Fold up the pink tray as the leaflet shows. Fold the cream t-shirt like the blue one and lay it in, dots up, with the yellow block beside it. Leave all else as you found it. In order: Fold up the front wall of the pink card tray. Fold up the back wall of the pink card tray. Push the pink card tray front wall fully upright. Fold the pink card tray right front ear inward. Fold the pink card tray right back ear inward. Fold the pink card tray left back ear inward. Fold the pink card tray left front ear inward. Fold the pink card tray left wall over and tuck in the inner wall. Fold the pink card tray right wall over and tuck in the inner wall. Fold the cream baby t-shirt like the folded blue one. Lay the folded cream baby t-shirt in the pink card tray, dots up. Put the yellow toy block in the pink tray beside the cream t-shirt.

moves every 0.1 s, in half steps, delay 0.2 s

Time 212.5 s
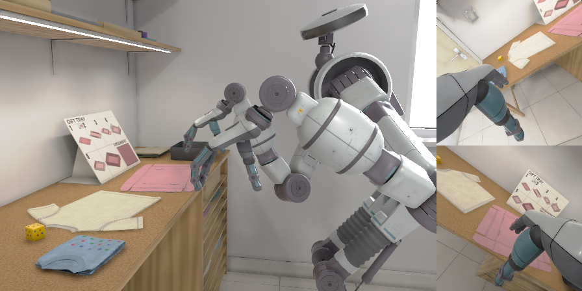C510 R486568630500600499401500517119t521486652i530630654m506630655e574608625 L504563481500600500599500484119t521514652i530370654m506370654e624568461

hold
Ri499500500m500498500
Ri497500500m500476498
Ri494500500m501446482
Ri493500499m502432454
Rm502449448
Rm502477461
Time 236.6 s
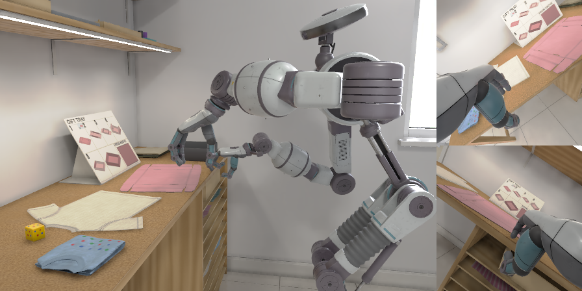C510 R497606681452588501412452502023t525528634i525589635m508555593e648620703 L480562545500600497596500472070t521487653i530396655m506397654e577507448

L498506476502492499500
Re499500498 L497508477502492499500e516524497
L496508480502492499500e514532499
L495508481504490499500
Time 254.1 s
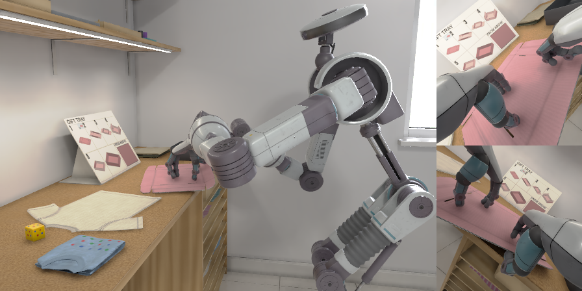C510 R483602683475597500403475500023t524529633i525589635m508555593e613619713 L463598645500600500588500452070t522487653i530397655m506396654e507558520

L493500539500500500500
L496504524
L499512511
L500520503
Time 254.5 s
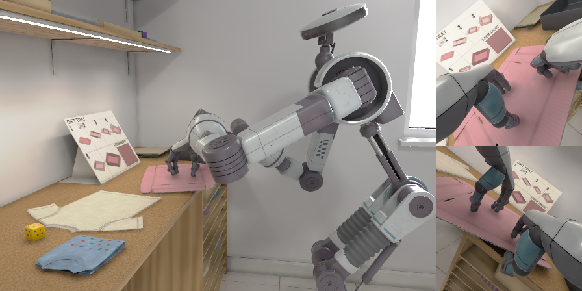C510 R483602683475597500403475500023t524528633i525589635m508555593e613619713 L462598653500600499588499452070t522487653i530397655m506396654e504558527

L500524500
L502520499
L502516499
hold
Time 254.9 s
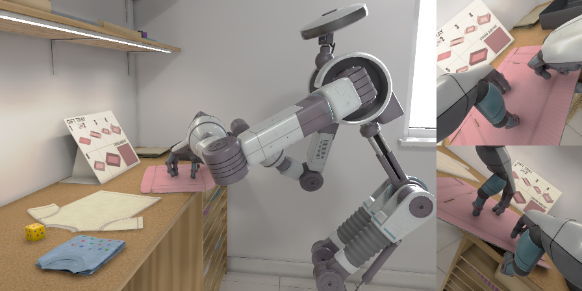C510 R483602683475597500403475500024t524527633i525589635m508555593e614619712 L462601655500600500588500452070t522487653i530397654m506397654e504559528

hold
R494496499500498500500
R490494500500496503500
R489490499501494504500 Lm501500501
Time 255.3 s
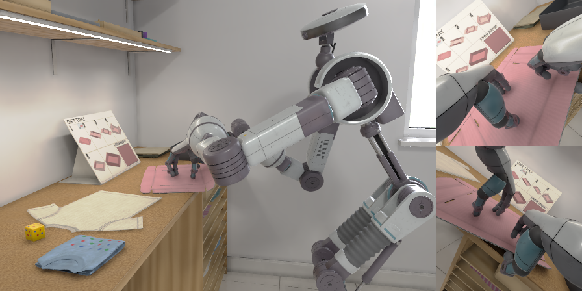C510 R483602683475597500403475499024t524527633i525589635m508555593e613619713 L462601655500600500588500452070t521487653i530397654m505397654e504560529

R487488497499492506500
R486486496499490506500
R485488497498490507500
R485488497498488507500
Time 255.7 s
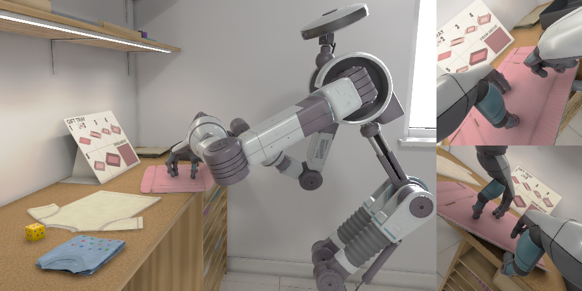C510 R481599683471596499404471494025t524527634i525589635m508555593e613618715 L462601655499600500588500452070t522487653i530397654m506397654e504560529

R485490497498488507500t501502499
R483492496499490508500 L502518499
R482494494498490507500t501503498 Lt499501500
R482496494498488504500t501504498 Li499500500
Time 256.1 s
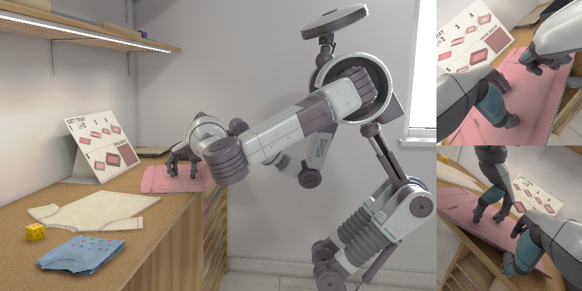C510 R478597682467594496407466487025t524526634i525589635m508555593e613617717 L461601655499600499588500452070t522487653i530397655m506396654e504559529

R481498495500490503500
R481500495500492503500 Lm501501500
R483502496 Lt499502500
R483502496t501504499
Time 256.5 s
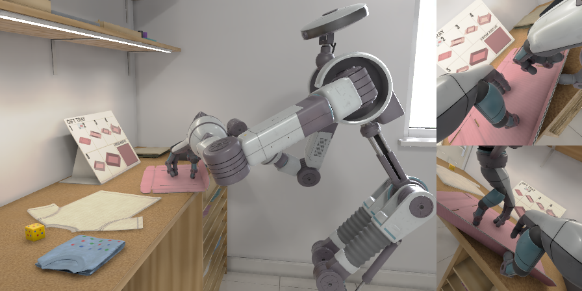C510 R475596681464593493409463481025t524526633i525589635m508555593e612615720 L461601655499600499588500452070t521486653i529396654m506396654e504559529

R483504496499498498500 Li501501501m500501501
R483506496t501505499 Lt501504501
R487506497500500500500 Lt502505501
R490504498 Lt502505500i502502500
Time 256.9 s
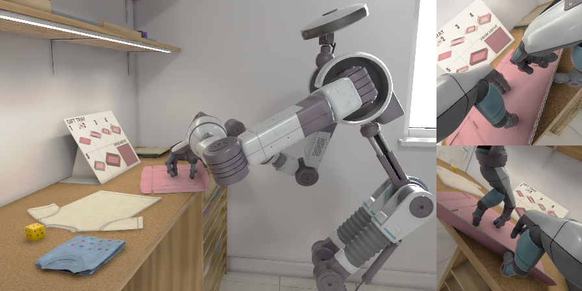C510 R473596681464593492409463479025t524527633i525589635m508555593e610615721 L461601655499600499588500452068t520485653i529396655m506396655e504559529

Lt502506500
Lt503507500
Rt501506499 Lm500501500
hold
R502504499 Li500501499
R510506500
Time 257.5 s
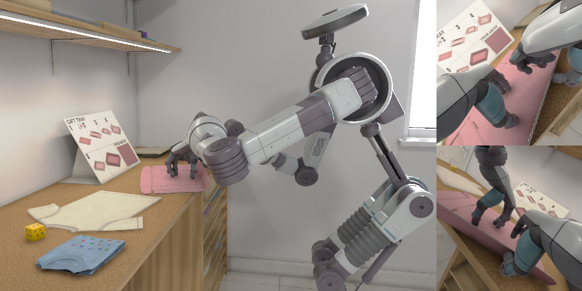C510 R472596681464593492410463479025t524527633i525589635m508555593e609615721 L461601655499600500588501452070t521487653i531397655m506396655e504559528

R517506499 Lt502504500
R517504499 Li499500500
R514496499 Li499499500m501501500
R510490500t500503500 Lt502503500
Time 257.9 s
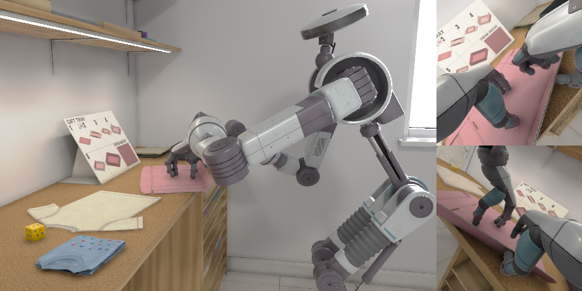C510 R474597681464593492410463479023t524529633i525589635m508555593e612615721 L461601655499600499588500452071t521488653i531398654m505397654e504559529

R508486501
R506486501
R503492500t500502499 Li500499501
Rt500501499
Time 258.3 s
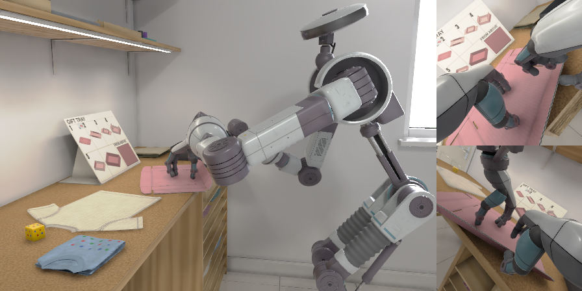C510 R477596681463593492410463479021t525530634i525589635m508555593e614615722 L461601655499600499588500452071t521488653i530398654m506397654e504559529

R498502501 Lt502503501
Rt499500499 Lt502502501
Li501499500
Rt499500499 Lt502502500m499499500
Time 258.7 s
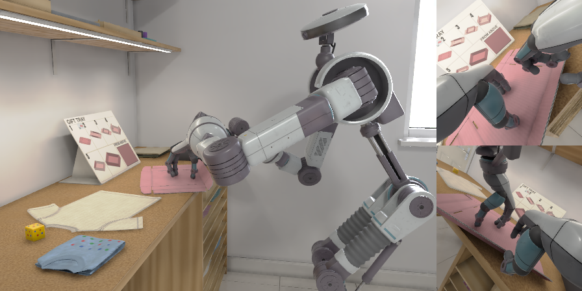C510 R478594681463593492410463479022t525529633i525589635m508555593e613614722 L461601655499600500588501452071t522488653i529397655m506397654e505560528

hold
Rt499500500 L502514499
R498502501 L499506498
L494498499t501502500
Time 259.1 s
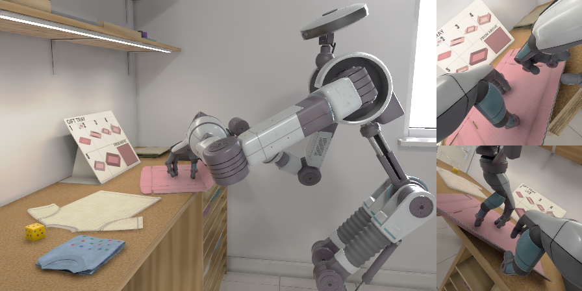C510 R478594681464593492410463479023t524528633i525589635m508555593e613614722 L461601655500600500588500452071t522488653i530397655m506397654e504559528

R501502502 L490492500t500501500
R503502500 L486490501t499499500
R503504500e505504493 L482492500t498498500
R503504500 L480498501
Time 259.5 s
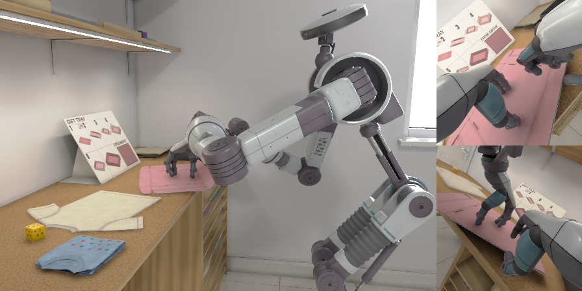C510 R478595681464593492410463479023t524528633i525589635m508555593e614614722 L460600655500600499588500452073t523489653i530396655m505397654e504559529

R503504500t501500500 L483506501e497494503
R503502500 L488514502e498498501
R503502500 L493520501
R503502500t500499500 L497522500
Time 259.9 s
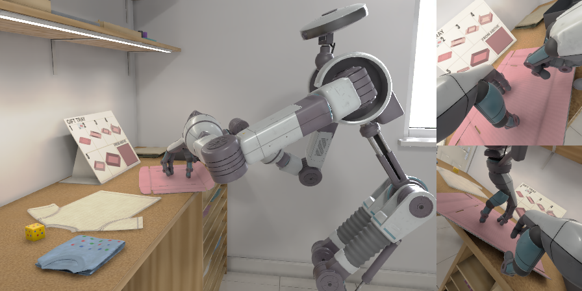C510 R479595681464593492410463479023t524528633i525589635m508555593e615615721 L456600655500600499588500452071t521488653i530396655m505397654e503558529

hold
Li499500500
hold
Lt500499500
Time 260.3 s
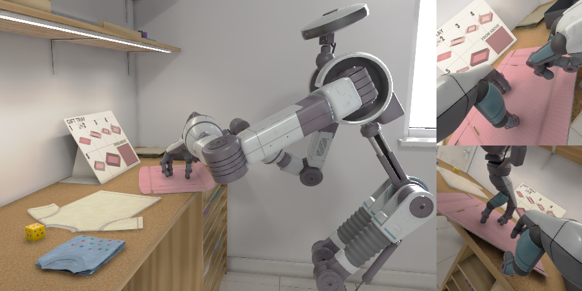C510 R479595681464593492410463479024t524527633i525589635m508555593e615615722 L456601655500600500588500452071t521488653i530397655m505397654e503558529

R496500501 Lm501500501
R490498500
R483496498 Lt501498500
R482494497 Li500499500
R483496498
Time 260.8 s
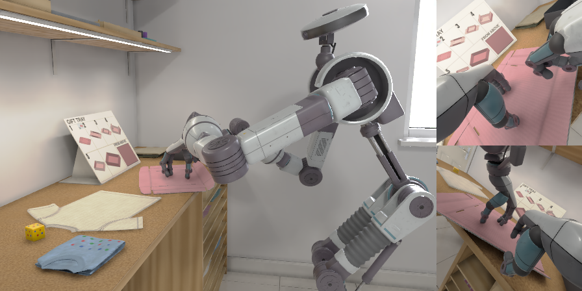C510 R478595681464593492410463479024t524527633i525589635m508555593e613615721 L456601655500600500588500452071t521488653i530397655m506397654e503558529

R482496500
R480496498 Lt500497500
R479498497 Lm500499501
R479500497
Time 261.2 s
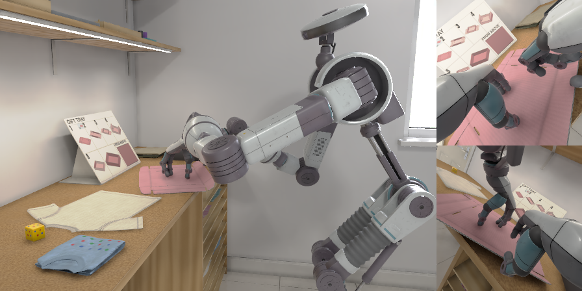C510 R475594681464593492410463479024t524527633i525589635m508555593e610615721 L456601655499600500588500452071t522488653i530397655m506397654e503558529

R479502497
R480502498
R480504498
R482504500 Lt500496500
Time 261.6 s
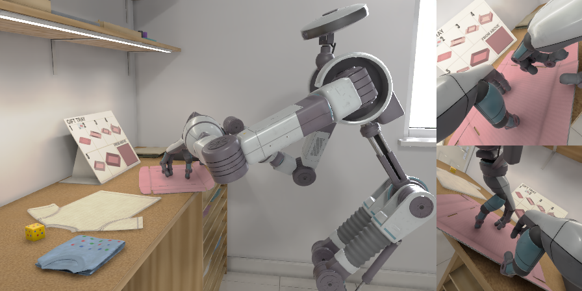C510 R471593680464593492410463479024t524527633i525589635m508555593e605614720 L456601655499600500588500452071t521488653i530397655m506397654e503558529

R482506500 Li499499500
R483508498
R485510497 Lm500499500
R486510499
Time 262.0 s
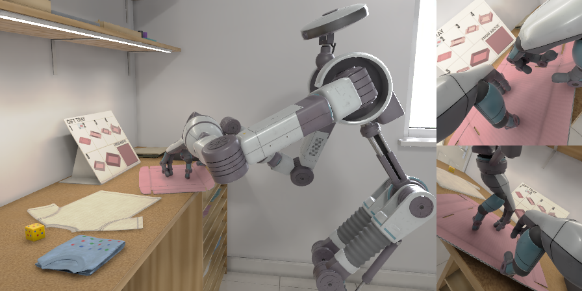C510 R468594679464593492410463479024t524527633i525589635m508555593e603614720 L456601655499600500588500452071t521488653i530397655m506397654e503558529

R487510500
R490508500 Lt500496500
R492506499 Li501500500m500499501
hold
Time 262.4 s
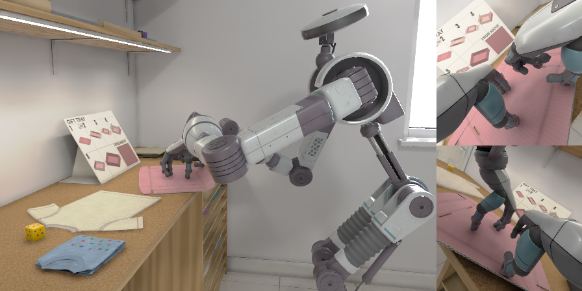C510 R465595679464593492410463479024t524527633i525589635m508555593e602614719 L456601655500600500588500452071t521488653i529396654m506396654e503558529

R496504501
Lt500495500
hold
hold
hold
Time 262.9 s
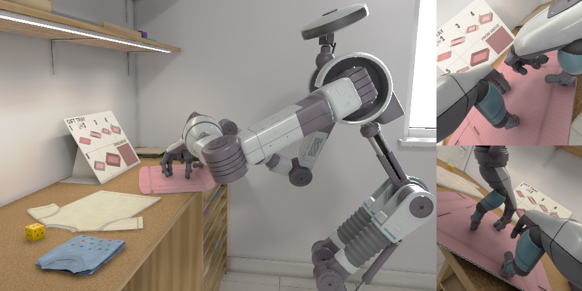C510 R464596679464593492410463479024t524527633i525589635m508555593e601614718 L456601655499600500588500452071t521488653i530397655m506397654e503558529

Li500501501m499500501
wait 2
R504498502t500502500i500498500 L497506500t500498500i501498500m499496501
R513492503t500505500i501495500 L497494500499502498500t500502500i501493499m499492500
R524486504 L493488501500514497500t500509500i501488499m500487500
R537484504500500503500t500499500i500499500 L493484501502526496500t500514500i500488499m500486499
R545488502499502506500t500503499i500497499m500499498 L492488499503530495500t500515500i500489500m501490499
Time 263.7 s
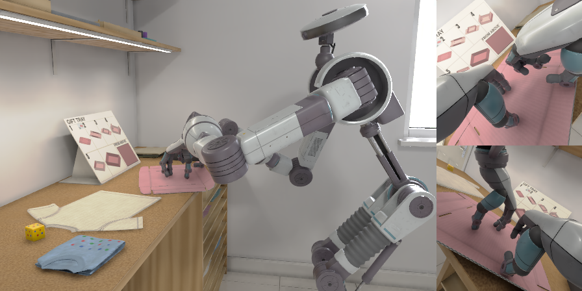C510 R466595679464593492410463479020t524530633i525586635m508555593e603614719 L455600655500600500587500450074t521487653i530393655m505392655e503557529

R547492500499502506500t500498500i500499500m500499500 L490494498503530495500t500514500i499491500m501491500e497480484
R547494500498502504500t500502500 L487496500502532496500m501495500e497480487
R544496500498502504500t500503499i500496499m500500499 L487496500503532497500m500497500e497482490
R536498499498502504500t500500501i500500501m500501500 L488498502505530496500
